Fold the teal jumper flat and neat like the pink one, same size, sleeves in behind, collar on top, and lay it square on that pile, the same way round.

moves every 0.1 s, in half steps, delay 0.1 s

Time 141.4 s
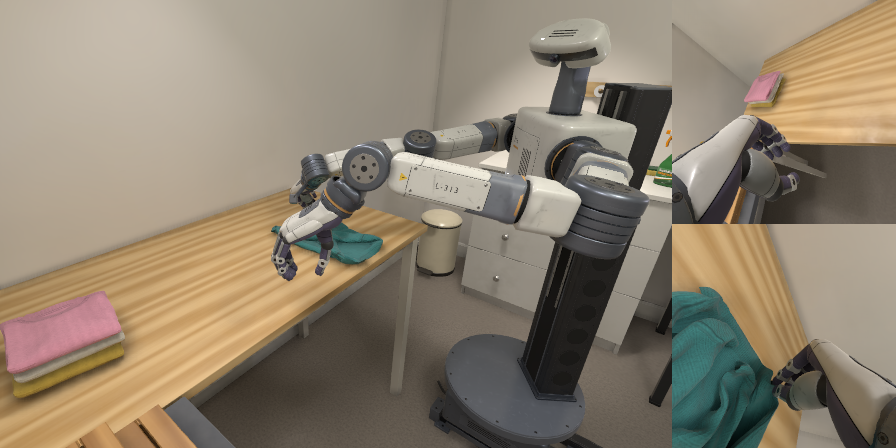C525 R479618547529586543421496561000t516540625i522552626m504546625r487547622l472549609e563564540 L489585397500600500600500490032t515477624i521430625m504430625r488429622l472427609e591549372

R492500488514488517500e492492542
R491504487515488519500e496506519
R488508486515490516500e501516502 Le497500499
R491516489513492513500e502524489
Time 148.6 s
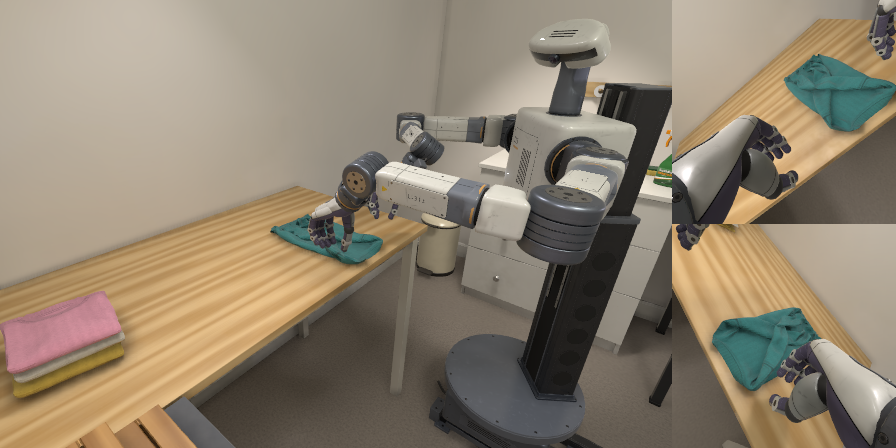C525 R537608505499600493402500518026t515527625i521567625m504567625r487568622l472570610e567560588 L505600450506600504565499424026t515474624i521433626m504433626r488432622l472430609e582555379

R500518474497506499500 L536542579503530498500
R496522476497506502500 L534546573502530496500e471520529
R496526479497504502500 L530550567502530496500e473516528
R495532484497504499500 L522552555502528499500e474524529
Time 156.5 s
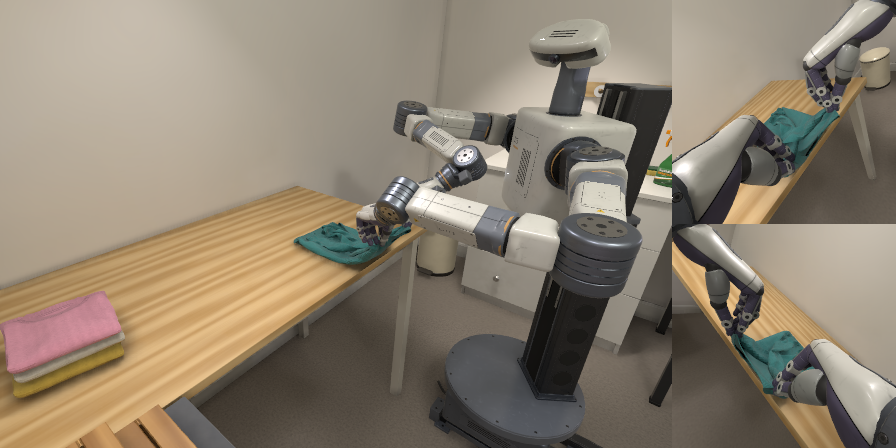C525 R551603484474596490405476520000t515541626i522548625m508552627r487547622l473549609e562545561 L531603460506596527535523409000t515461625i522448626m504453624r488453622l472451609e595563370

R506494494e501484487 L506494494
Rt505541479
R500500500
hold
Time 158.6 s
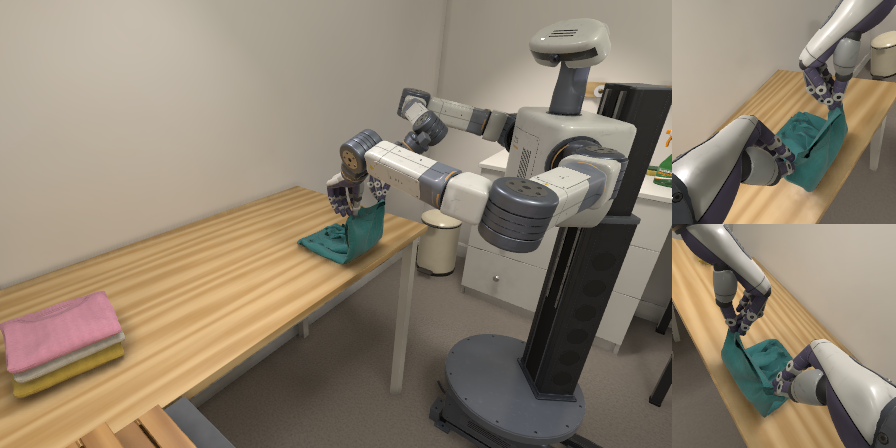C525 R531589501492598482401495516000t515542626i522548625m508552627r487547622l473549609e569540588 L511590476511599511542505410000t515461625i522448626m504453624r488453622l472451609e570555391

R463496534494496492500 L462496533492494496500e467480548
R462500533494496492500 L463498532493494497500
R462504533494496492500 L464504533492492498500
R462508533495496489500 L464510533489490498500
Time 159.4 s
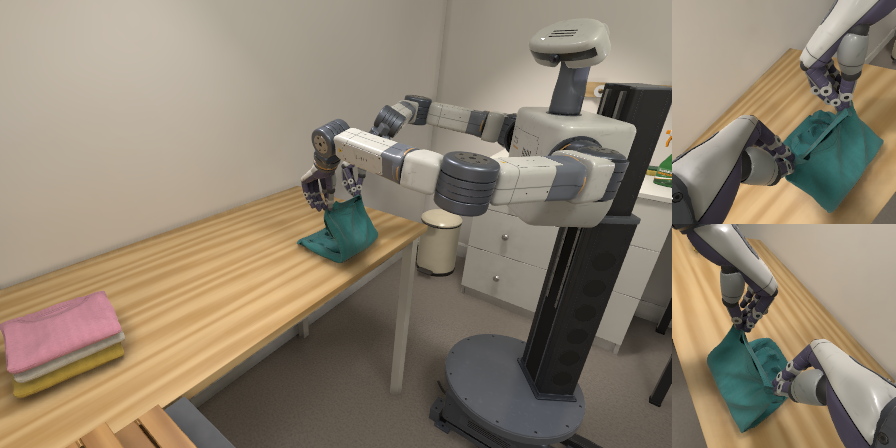C525 R515593515509596474401512509000t515542626i522549625m508552627r487547622l473549609e574547600 L495593490516599499553490416000t515460625i522448626m504453624r488453622l472451609e558550414

R467526527493496490500 L470526527492492498500
R469530525493496490500 L472530526493492497500
R471534524495496489500 L471534524493492497500
R472536523495496489500 L472536523493492497500
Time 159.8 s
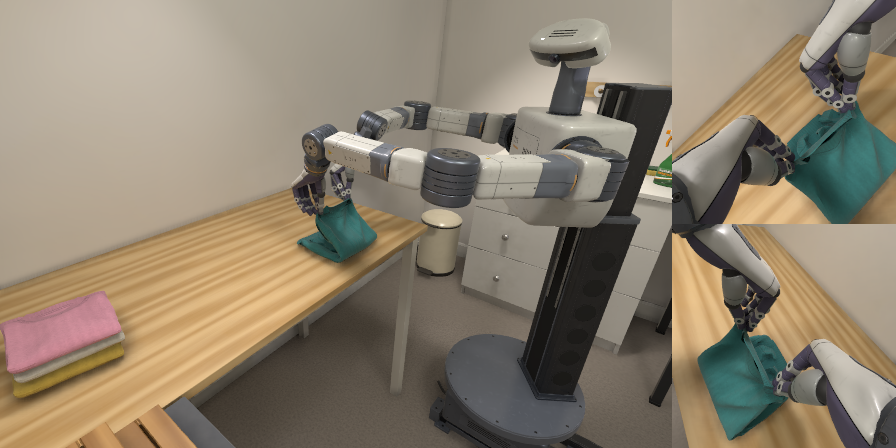C525 R509599520517594470402520505000t515542626i522549625m508552627r487547622l473549609e574552601 L488600496518598494558484420000t515460625i522448626m504453624r488453622l472451609e554552426

R474540522495496489500 L476538521492492498500
R474542519493496490500 L477540520493490500500
R478542517496496491500 L479542519494490499500
R479542516497498492500e497510495 L479542516494492499500e497510550
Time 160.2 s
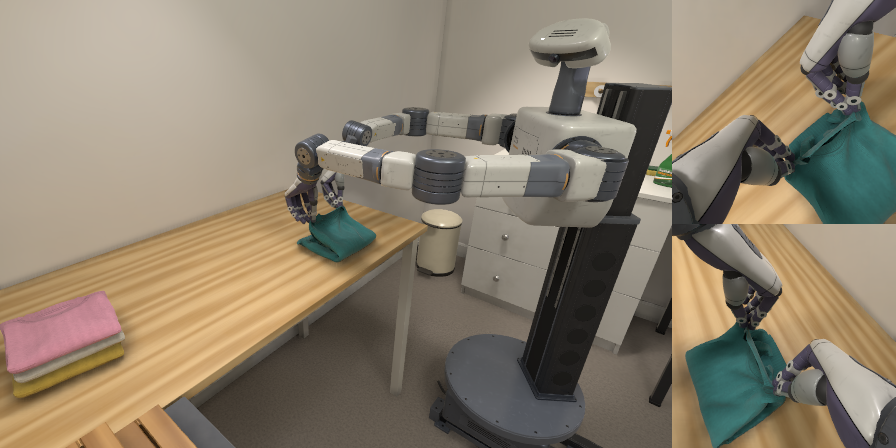C525 R503608524526591467404528501000t515542626i522549625m508553627r487547622l473549609e573557600 L483608500520597491563480425000t515460625i522447626m504453624r488453622l472451609e553555436

R483538514497498492500e497522492 L483540514494492499500
R486536512498500494500e496528491 L486536512494492499500
R491532508498500494500e497522492 L491532508494494499500
R492524506e494512492 L493522504497496499500
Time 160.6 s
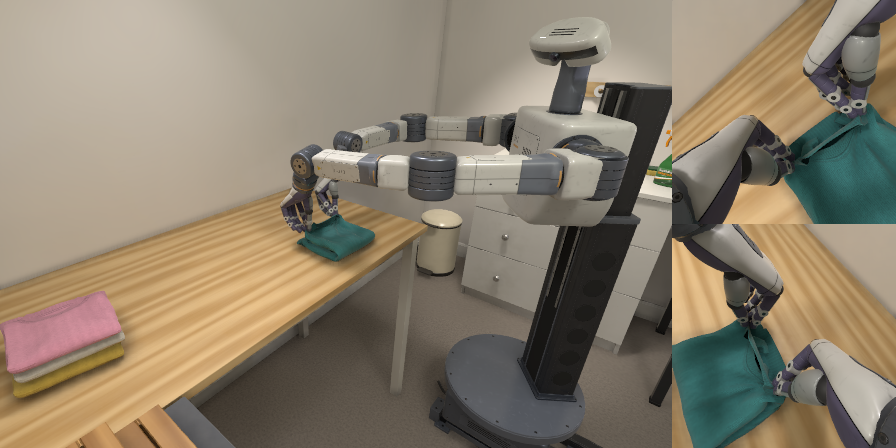C525 R500616527531589465406533500000t515542626i522549625m508553627r487547622l473549609e572562598 L481616502523597488567476430000t515460625i522447626m504453624r488453622l472451609e553558445

L497512502
R500502500
R501498502500500500500
hold
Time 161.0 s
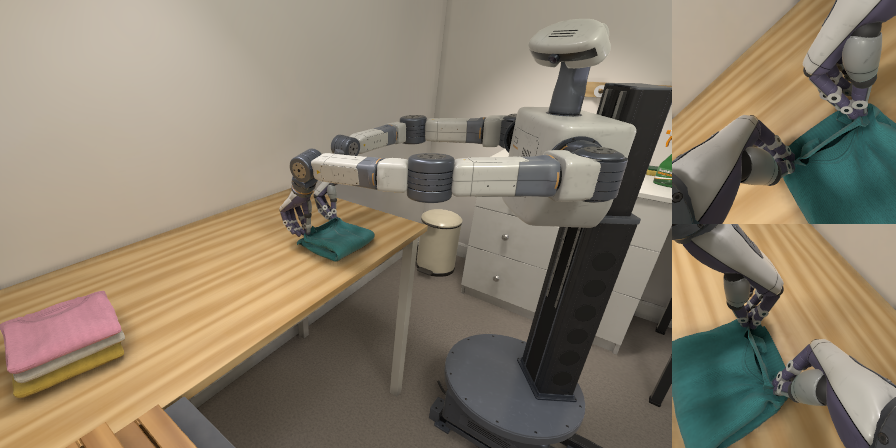C525 R500617527531588465406533500000t515542626i522549625m508553627r487547622l473549609e572563598 L480618503523597488567475430000t515460625i522447626m504453624r488453622l472451609e553559447

hold
hold
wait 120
R497504502502500499500 L497502502501498502500
R493506504503502498500 L493506504503496505500
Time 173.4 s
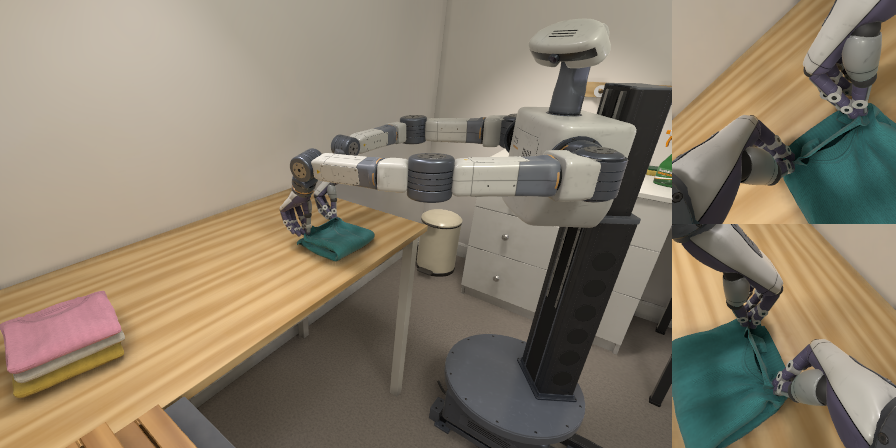C525 R500617527532588465406534500000t515542626i522549625m508553627r487547622l473549609e572563597 L480618503522597488567476430000t515460625i522447626m504453624r488453622l472451609e553559447

R492508506506504498500 L492508506503494505500
R493508507 L492508506503494505500
R494508509504502499500 L492506506504496507500
R494508509504502499500 L493506504503496508500
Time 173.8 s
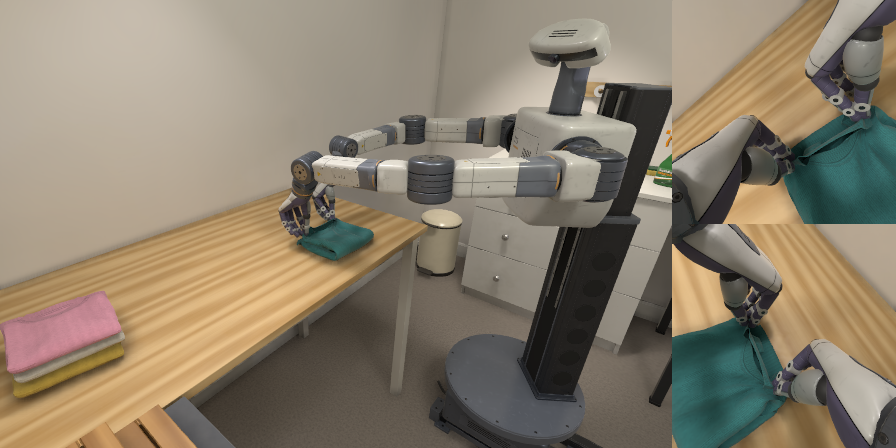C525 R498619529532589468406534503000t515542626i522549625m508553627r487547622l473549609e571563596 L478619504519598491571480432000t515460625i522447626m504453624r488453622l472451609e553560445

R495504503 L497504502
R497502499502502499500 L498502501
hold
R500500500500500500500
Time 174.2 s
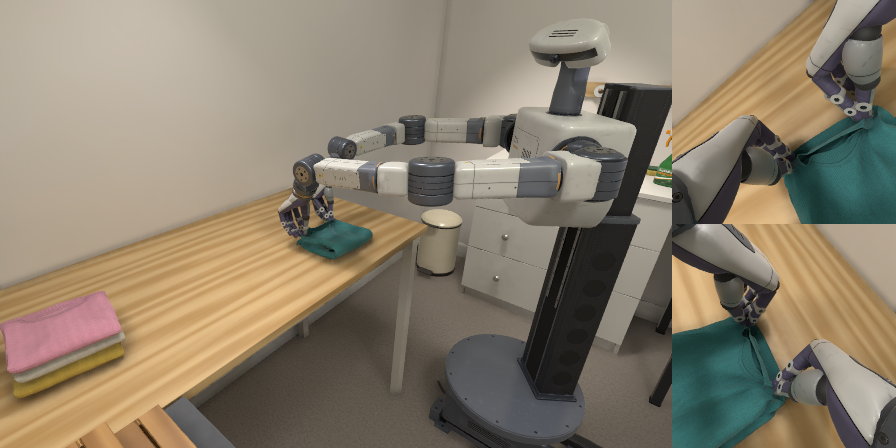C525 R498620529532590469406535505000t515542626i522549625m508553627r487547622l473549609e571562595 L477620505517598492572483433000t515460625i522447626m504453624r488453622l472451609e553560445

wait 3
Rt504538481i497481490r500501500 Lt505464481i497523489r500499500l500499500
Rt502522490i499493497m496494495r500507500l498506501 Lt503478489i498511495m500498499r499493500l499495500
Rt500497498i500507500m497506498r500513501l498513501 Lt501501498i499496499m500488501r499483502l498486501
Rt501487499i499517500m498512499r499518500l500519500 Lt500514499i499487499m500485501r500483500l500479501
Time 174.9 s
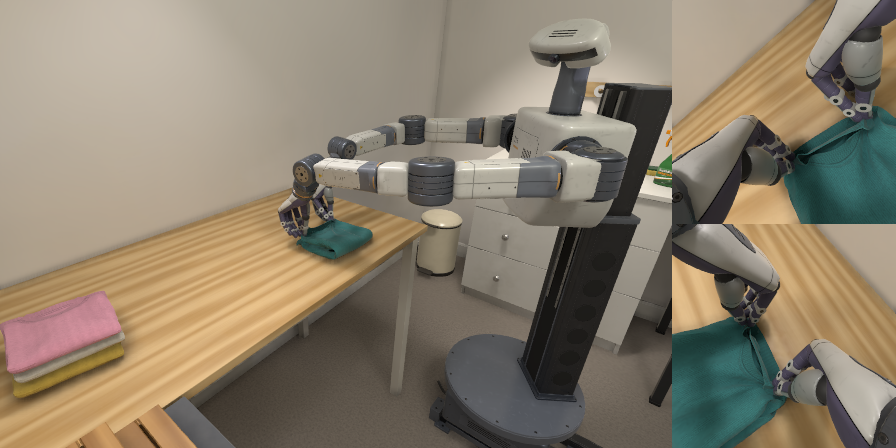C525 R498620529532590469406535505000t514543625i522550626m506554627r487551622l472552609e571562595 L477620505517598492572483433000t515458624i521445627m504451623r487449622l472448609e553560445

Rt501481499i499517500m499513499r500514500 Lt500517501i500485500m500485502r501489499l501485500
Ri499514500m499510500r501508499 Lt500515501i500489499m500489501r501493499l502494499
Rt500493500i500505500m499504500r501504500l501503500 Lt500505501i500497500m500494501l501498499
Rt500499500i499500500 Lt500501500m500498500
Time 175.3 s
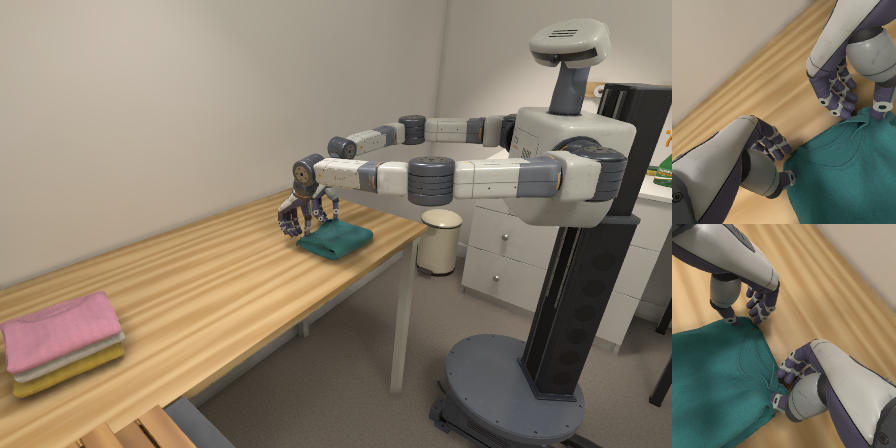C525 R498620529532590469406535505027t515526624i521568625m504567625r487567622l472569609e571562595 L477620505517598492572483433027t515474624i521432625m504433625r488433622l473431610e553560445

Ri500499500r500501500 Lt500499500i500501500
Ri500499500
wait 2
R498500501 L498500501501500502500
R495500503502500503500 L495500503505498504500
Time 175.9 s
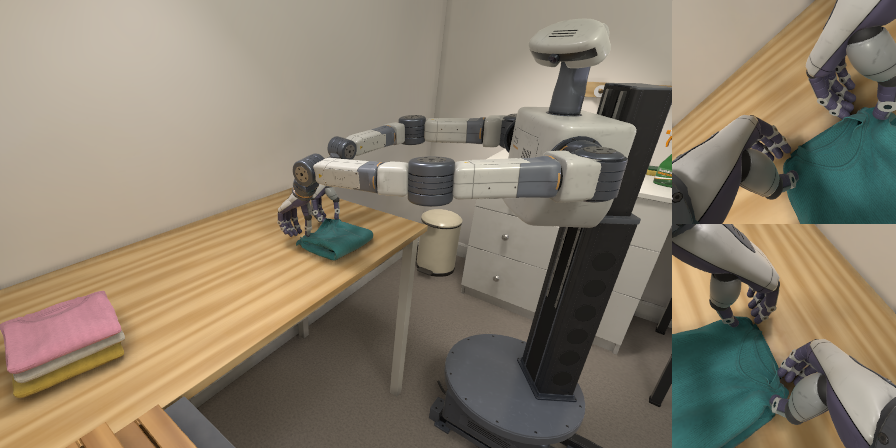C525 R497620529532590469406535505027t515526624i521567625m504568626r488568622l473570609e571562595 L477620505516598493572483433026t515474624i521433625m504433625r488432622l473430609e553560445

R491498508503502508500 L492500506506498506500
R489498509503502508500 L491498508506498508500
R489498509504502507500 L492498510506498508500
R488498508504504507500 L491500508506496508500
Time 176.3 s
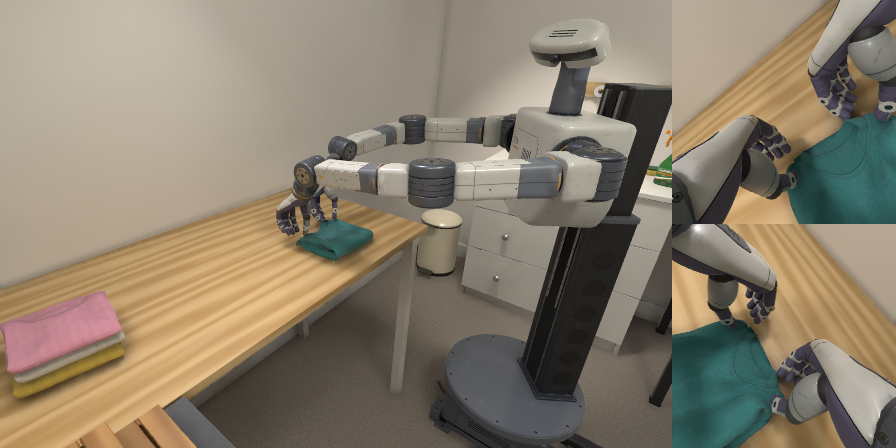C525 R495620531527592471405530507027t515526624i521567625m504568626r488568622l473570609e571562596 L475620507511599497574490434026t515474624i521433625m504433625r488432622l473430609e553561443

R490498507503502508500 L491500508507496510500
R491498508503502508500 L491500508507496510500
R491494511504502507500 L490494507506498508500
R493482514507502507500 L488482503506498508500
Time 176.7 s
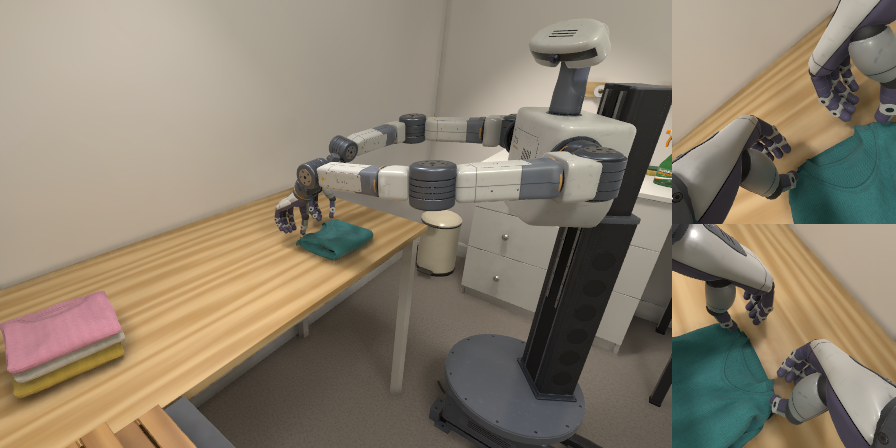C525 R493619533521594473403525509027t515526624i521567625m504568626r488568622l473570609e571561596 L473619508504600502576498435026t515474624i521433625m504433625r488432622l473430609e553561441

R496470519508500509500 L484468498508496512500
R504456524511498512500 L482456495508494516500
R510448527513498516500 L480450487507494517500e502470470
R518448527513496516500 L481450482507492514500
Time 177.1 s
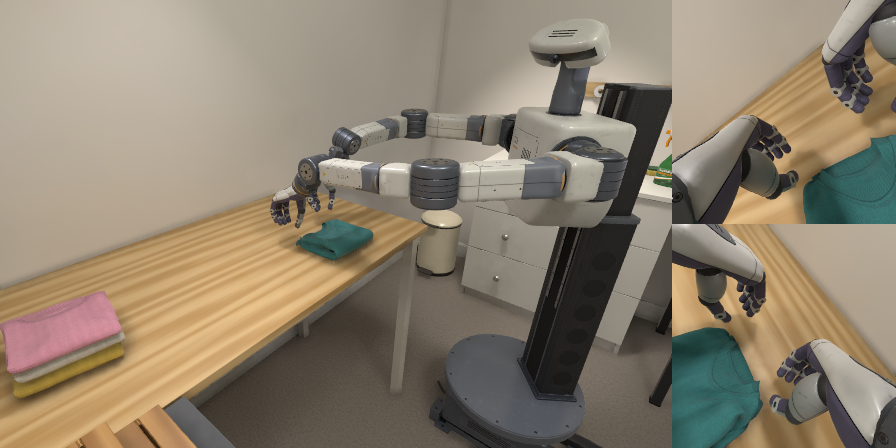C525 R493611538513597481402515510027t515526624i521567625m504568626r488568622l473570609e574556601 L469611507493600507578509438026t515474624i521433625m504433625r488432622l473430609e553557436

R525452524512494514500 L480454473504492509500
R535458520511494509500 L481458464502492503500
R543462517511494505500 L483460456500492500500
R554464512509494503500 L489462450499492498500
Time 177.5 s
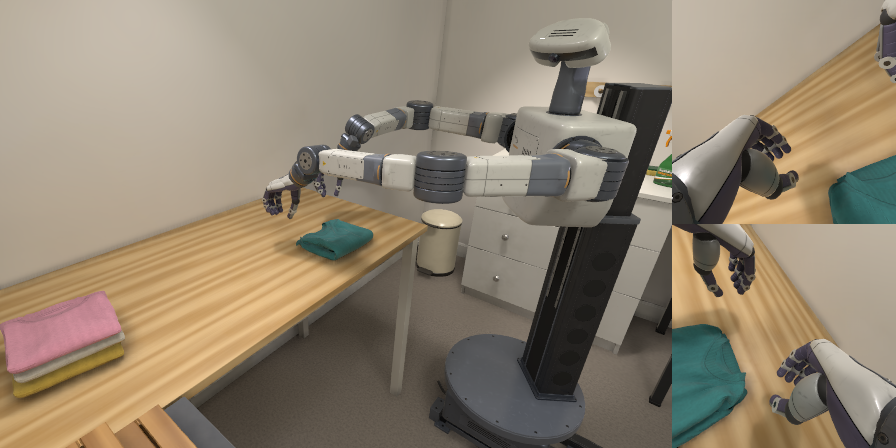C525 R500601543505599489400506507027t515526624i521567625m504568626r488568622l473570609e579550608 L464601500489599508581514444026t515474624i521433625m504433625r488432622l473430609e553553431

R564466506508494504500 L493466442498492497500
R573470502508494504500 L496470433498492497500
R579474496508494504500 L499476426499492498500e511482452
R581482492508496502500 L501482425499492498500e516484448
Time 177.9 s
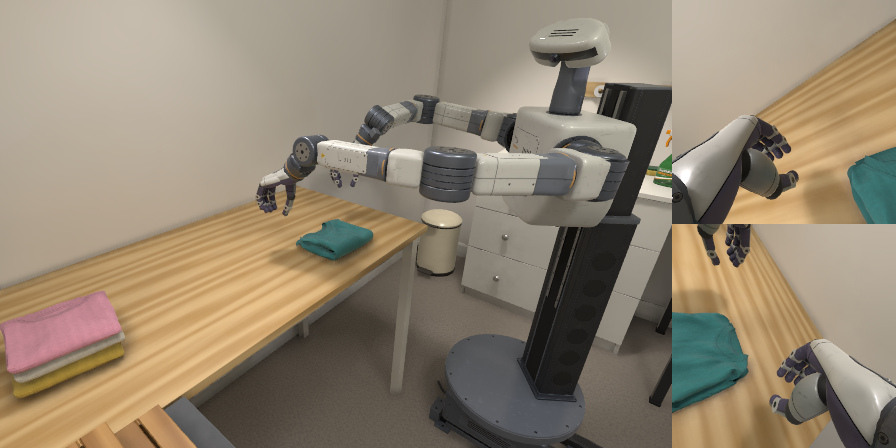C525 R515594544501600495400502503027t515526624i521567625m504568626r488568622l473570609e586546616 L463595486490599506585512449026t515474624i521433625m504433625r488432622l473430609e556549422

R575488491507496503500 L505488432499494498500e513486455
R565494490506496501500e519486514 L506494443499494498500e512490461
R548496492503496501500 L503496457499496498500e510498472
R523498495502498499500 L502498477
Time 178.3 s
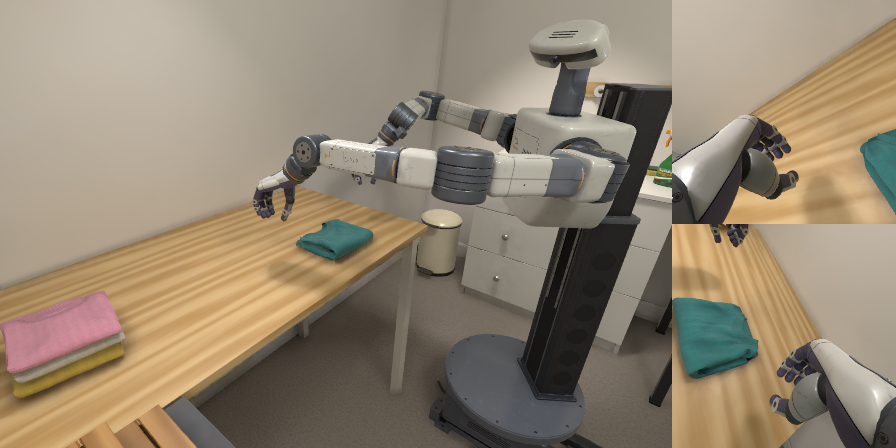C525 R529592543499600499400499500027t515526624i521567625m504568626r488568622l473570609e590544619 L465592473491599505587511452026t515474624i521433625m504433625r488432622l473430609e558547413

hold
hold
R500500500
hold
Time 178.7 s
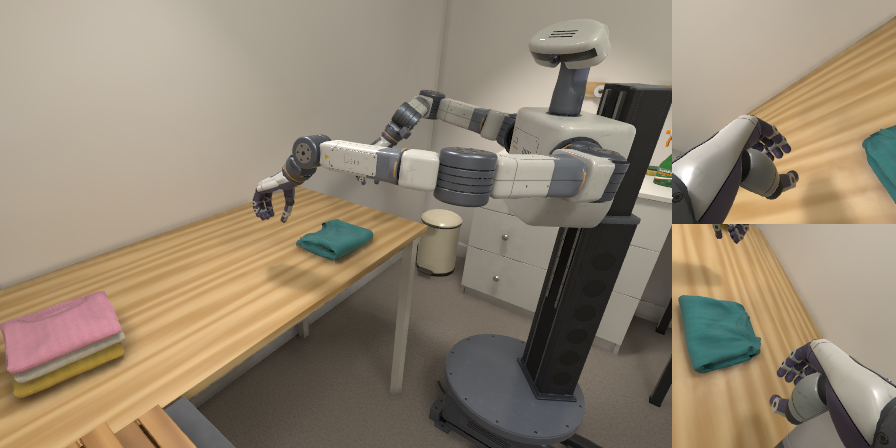C525 R530593542500600500400500500027t515526624i521567625m504568626r488568622l473570609e590544619 L465593472491599505587510452026t515474624i521433625m504433625r488432622l473430609e559548413

hold
hold
R500500500
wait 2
Lt501500500i500498500
Lt520495500i501489501m500492503r500498500
Lt542473490i503457495m499466504r499488502l498494500
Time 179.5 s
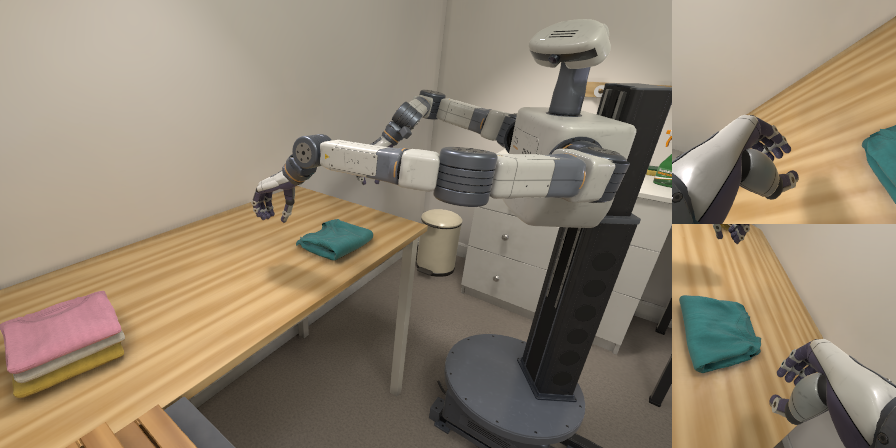C525 R530592542500600500400500500027t515526624i521567625m504568626r488568622l473570609e590544619 L465593472491599505587510452027t516474625i521431625m504433625r488432622l473430609e559547413

Lt549453474i504441483m500436493r497459499l494481498
Lt530441459i504443473m500429476r495435483l490462488
Lt497445458i503466477m501456479r496440474l491462483
Lt487466472i502484487l495474484
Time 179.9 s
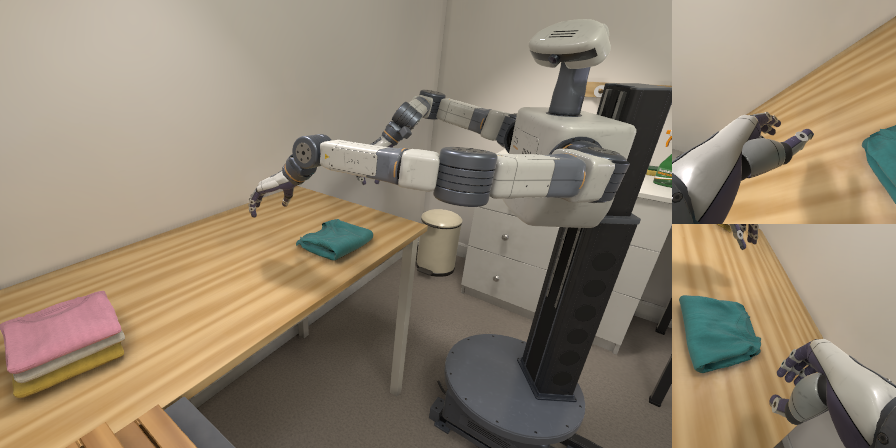C525 R530592542500600500400500500027t515526624i521567625m504568626r488568622l473570609e590544619 L465593472491599505587510452042t571421593i526367606m504360614r484377615l465401603e559547413

Lt489485487i501495495m500491492l498487490
Lt495495497i500498498m500493493r500497496l498492493
L504502502r500498497l498494494
L514512510503500505500i500499499m500498497l499497496
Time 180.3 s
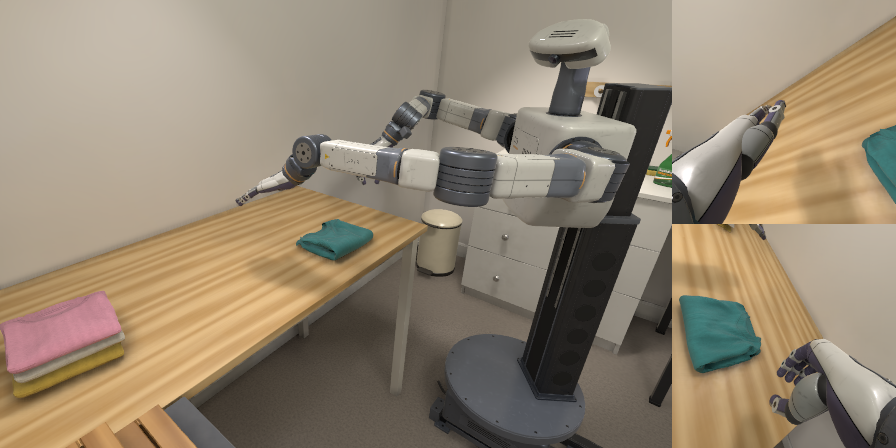C525 R530592542500600500400500500027t515526624i521567625m504568626r488568622l473570609e590544619 L465593473491599505587510452029t557396573i527357598m504347603r483356599l461379588e559547413

L525524519505500511500t501501501m500497497r500498497l500498498
L538538528508500516500t500500501
L548548536510500519500
L557558539512500521500m500499498
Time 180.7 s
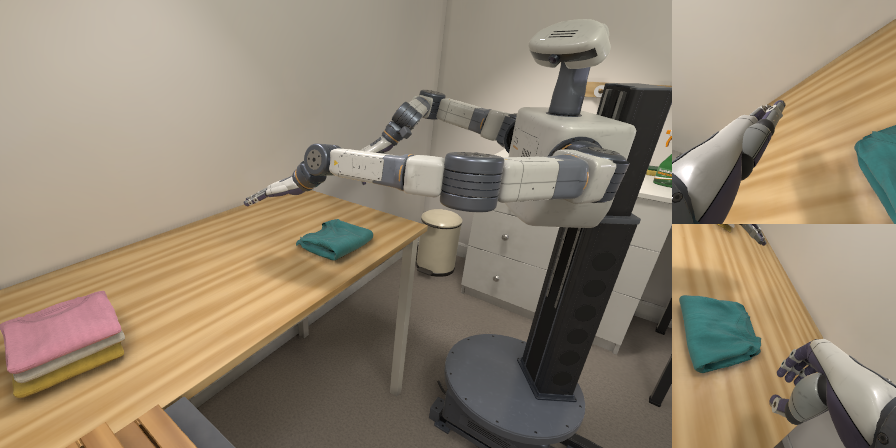C525 R530592542500600500400500500027t515526624i521567625m504568626r488568622l473570609e590544619 L471599477482598510586521453030t557396574i527357597m504346602r483357601l460377586e562550405

L561564541513500523500t499500500m500500499l500499498
L561568541515500523500m500501501
L557568539515500523500
L555566536511502517500l499499498
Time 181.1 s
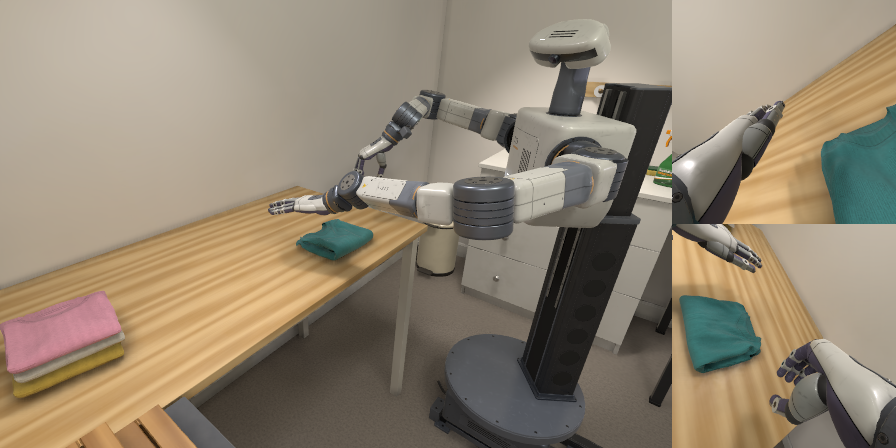C525 R530592542500600500400500500027t515526624i521567625m504568626r488568622l473570609e590544619 L483613487465592519581539456030t555396574i527357597m504346601r483358601l461378587e566566399

L550566532505504511500
L546564530502506506500
L541558526l500498498
L529544519500504500500
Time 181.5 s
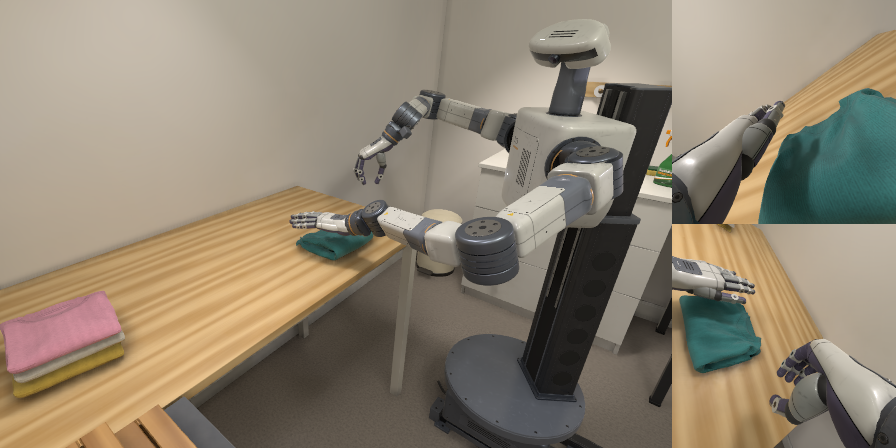C525 R530592542500600500400500500027t515526624i521567625m504568626r488568622l473570609e590544619 L494626494460588524576547455030t556396574i527357597m504347602r483358601l460379588e569581399

L523534513l500498497e505520504
L511518505e501506502
hold
hold
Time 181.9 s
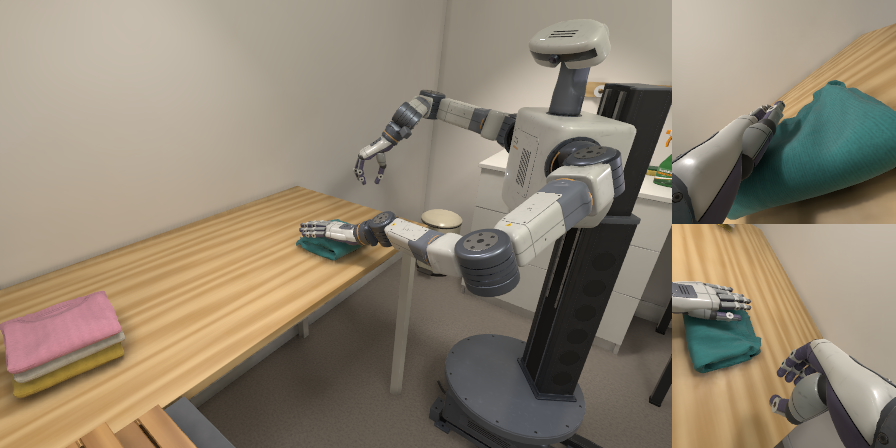C525 R530592542500600500400500500027t515526624i521567625m504568626r488568622l473570609e590544619 L498632496460588524576547454030t556396574i527357597m504347602r483358601l461379587e570584400

hold
Ll499498498
L499504498
L498510497l499498497
L498512497l500498497
